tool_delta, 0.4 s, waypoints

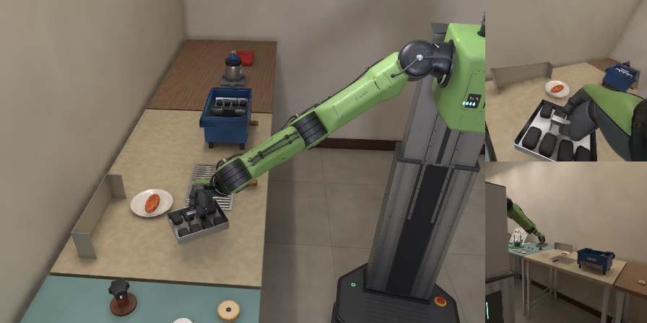R -135 788 882, -29 95 -10, -39 -2 92, 7, tips 15 36 124, 24 58 126, 6 58 125, -10 42 56. Base. Camera 945, 0 57 82, 100 1 0

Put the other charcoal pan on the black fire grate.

R524502422500500500493t502519492i498489496m499490495r500499500 B500500500
